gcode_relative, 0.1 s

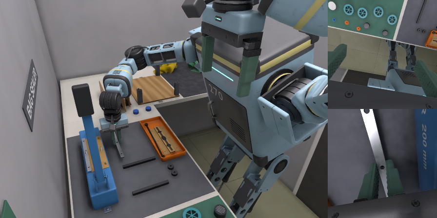R 490 -206 862, 0 -1 -100, 100 1 0, 13. L 335 289 1344, 0 0 -100, 0 -100 0, 110. Base. Camera 592 634 1529, -31 -79 -53, -93 37 -1

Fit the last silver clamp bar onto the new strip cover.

T1 G91 G1 X0.9 Y1.0 Z21.6 A0.0 B0.0 C0.0 S0.2
